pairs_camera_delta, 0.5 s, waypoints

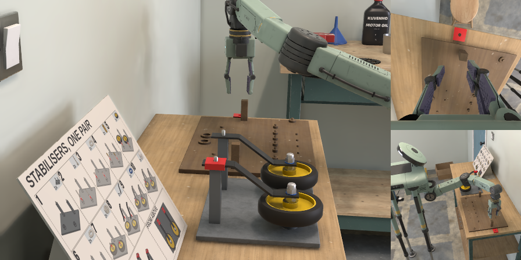R 130 -127 1837, 0 96 29, 100 -2 4, 49. Base. Camera 551, 0 -95 -30

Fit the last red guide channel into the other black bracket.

position x=+10 y=+29 z=+89 rotation rx=+0.4 ry=+8.7 rz=+2.8 | base forward=+0 left=+0 turn_left=+0.0
